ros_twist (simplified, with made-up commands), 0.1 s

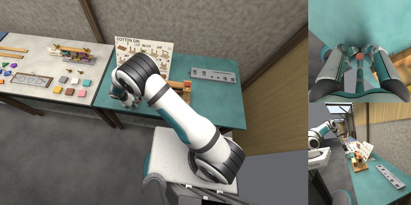R 396 420 823, 19 -18 -96, 16 -96 22, 21, tips 0 -18 146, 18 -4 146, 11 16 146, -9 16 147, -17 -6 147. Base. Camera 2 199 1723, 43 7 -90, 16 -99 0

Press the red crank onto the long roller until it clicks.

twist: {linear: {x: -0.001, y: 0.001, z: 0.114}, angular: {x: 0.00, y: 0.00, z: 0.00}}
gripper: {position: 0.024}
thumb: {thumb_x: 0.000, thumb_y: 0.000, thumb_z: 0.000}
index: {index_x: 0.000, index_y: 0.000, index_z: 0.000}
middle: {middle_x: 0.000, middle_y: 0.000, middle_z: 0.000}
ring: {ring_x: -0.011, ring_y: -0.010, ring_z: -0.003}
little: {little_x: 0.000, little_y: 0.000, little_z: 0.000}
cmd_vel: {linear: {x: 0.000, y: 0.000}, angular: {z: 0.00}}
